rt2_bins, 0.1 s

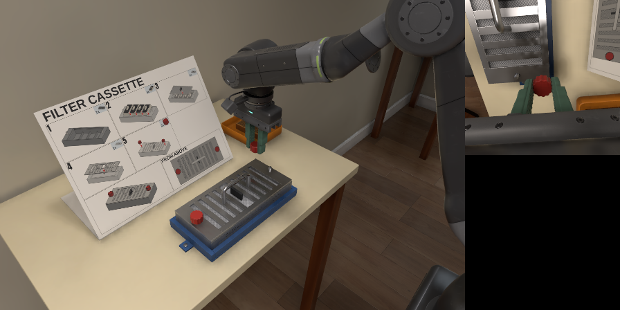R 618 -32 959, 0 0 -100, 100 -3 0, 25. Base. Camera 155 560 1496, 54 -59 -60, -74 -67 0

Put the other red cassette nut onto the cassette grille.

0 122 128 132 128 128 168 219 128 128 128
